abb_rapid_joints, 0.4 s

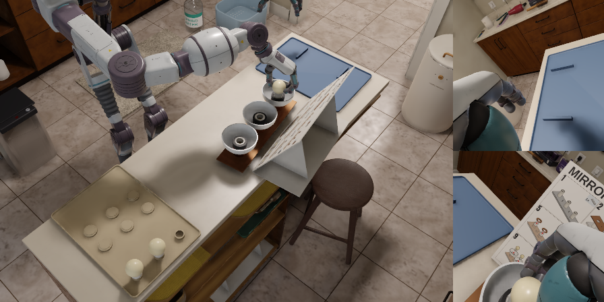R joints 102 -2 -86 82 53 -70 54, 688 355 136, -4 1 -100, 83 55 -3, 41, tips 21 25 153, 33 87 155, 8 87 154. L joints 119 119 -95 137 55 -77 66, 381 612 195, 0 0 -100, -71 -71 0, 119, tips 22 22 148, 30 -138 149, 6 -138 150. Torso joints 492. Camera 1558 -551 1267, -50 38 -78, 60 80 0
T_ROB_R: MoveAbsJ [102.2,-1.8,-86.1,81.9,53.5,-69.5,54.5], vmax, fine, tool0;
T_ROB_R: g_MoveTo 41.5;
T_ROB_R: Set_thumb [21.0,25.0,153.1];
T_ROB_R: Set_index [33.4,87.2,154.6];
T_ROB_R: Set_middle [8.2,86.5,154.5];
T_ROB_L: MoveAbsJ [118.7,119.3,-95.0,137.0,55.1,-76.9,65.9], vmax, fine, tool0;
T_ROB_L: g_MoveTo 119.0;
T_ROB_L: Set_thumb [21.8,22.0,147.5];
T_ROB_L: Set_index [30.4,-137.9,148.7];
T_ROB_L: Set_middle [5.7,-138.0,149.7];
Set_torso [491.8];

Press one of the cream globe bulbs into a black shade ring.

T_ROB_R: MoveAbsJ [102.5,-1.7,-85.7,82.2,53.9,-70.4,54.3], vmax, fine, tool0;
T_ROB_R: g_MoveTo 26.5;
T_ROB_R: Set_thumb [23.5,55.0,146.0];
T_ROB_R: Set_index [31.8,72.8,151.4];
T_ROB_R: Set_middle [7.9,72.4,150.2];
T_ROB_L: MoveAbsJ [118.8,119.4,-94.8,137.1,55.3,-77.1,65.8], vmax, fine, tool0;
T_ROB_L: Set_thumb [21.3,22.5,147.1];
